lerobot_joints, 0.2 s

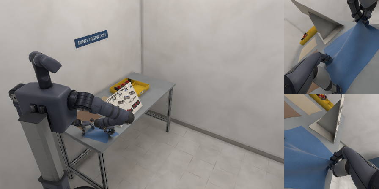R joints 38 44 -98 107 -2 -76 114, 394 -200 54, 2 -1 -100, 93 -37 2, 0, tips 14 48 120, 20 58 125, 4 56 124, -12 54 122, -28 56 109. L joints 4 14 -49 89 -8 -44 31, 417 9 16, 6 -3 -100, -90 43 -7, 96, tips 16 6 123, 21 -105 124, 4 -106 125, -13 -107 122, -28 -104 102. Torso joints 933. Base. Camera -835 -792 1246, 84 20 -51, 23 -97 0
{"right_j1.pos": 38.1, "right_j2.pos": 44.0, "right_j3.pos": -97.5, "right_j4.pos": 107.1, "right_j5.pos": -1.9, "right_j6.pos": -76.3, "right_j7.pos": 113.6, "right_grip.pos": 0, "right_thumb_x.pos": 14.0, "right_thumb_y.pos": 47.5, "right_thumb_z.pos": 120.3, "right_index_x.pos": 20.3, "right_index_y.pos": 57.6, "right_index_z.pos": 124.6, "right_middle_x.pos": 3.7, "right_middle_y.pos": 55.9, "right_middle_z.pos": 123.5, "right_ring_x.pos": -12.4, "right_ring_y.pos": 53.7, "right_ring_z.pos": 121.8, "right_little_x.pos": -28.0, "right_little_y.pos": 55.8, "right_little_z.pos": 108.9, "left_j1.pos": 4.3, "left_j2.pos": 14.0, "left_j3.pos": -48.5, "left_j4.pos": 88.6, "left_j5.pos": -7.6, "left_j6.pos": -44.1, "left_j7.pos": 31.4, "left_grip.pos": 100, "left_thumb_x.pos": 15.9, "left_thumb_y.pos": 6.2, "left_thumb_z.pos": 123.5, "left_index_x.pos": 21.1, "left_index_y.pos": -105.5, "left_index_z.pos": 124.0, "left_middle_x.pos": 4.2, "left_middle_y.pos": -105.9, "left_middle_z.pos": 124.9, "left_ring_x.pos": -12.6, "left_ring_y.pos": -107.1, "left_ring_z.pos": 121.6, "left_little_x.pos": -28.3, "left_little_y.pos": -104.1, "left_little_z.pos": 102.4, "t1.pos": 933.2, "forward.pos": 0.0, "left.pos": 0.0, "turn_left.pos": 0.0}

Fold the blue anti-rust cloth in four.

{"right_j1.pos": 38.1, "right_j2.pos": 44.0, "right_j3.pos": -97.5, "right_j4.pos": 107.1, "right_j5.pos": -1.9, "right_j6.pos": -76.3, "right_j7.pos": 113.6, "right_grip.pos": 0, "right_thumb_x.pos": 18.8, "right_thumb_y.pos": 69.3, "right_thumb_z.pos": 108.1, "right_index_x.pos": 19.7, "right_index_y.pos": 40.2, "right_index_z.pos": 117.4, "right_middle_x.pos": 4.6, "right_middle_y.pos": 50.5, "right_middle_z.pos": 121.3, "right_ring_x.pos": -12.4, "right_ring_y.pos": 54.4, "right_ring_z.pos": 121.8, "right_little_x.pos": -27.9, "right_little_y.pos": 55.8, "right_little_z.pos": 108.9, "left_j1.pos": 2.7, "left_j2.pos": 14.8, "left_j3.pos": -48.3, "left_j4.pos": 90.0, "left_j5.pos": -8.7, "left_j6.pos": -43.9, "left_j7.pos": 31.8, "left_grip.pos": 100, "left_thumb_x.pos": 16.7, "left_thumb_y.pos": 7.7, "left_thumb_z.pos": 122.5, "left_index_x.pos": 21.0, "left_index_y.pos": -105.9, "left_index_z.pos": 123.8, "left_middle_x.pos": 4.9, "left_middle_y.pos": -105.1, "left_middle_z.pos": 125.5, "left_ring_x.pos": -12.6, "left_ring_y.pos": -107.1, "left_ring_z.pos": 121.6, "left_little_x.pos": -28.1, "left_little_y.pos": -103.8, "left_little_z.pos": 102.6, "t1.pos": 933.0, "forward.pos": 0.0, "left.pos": 0.0, "turn_left.pos": 0.0}
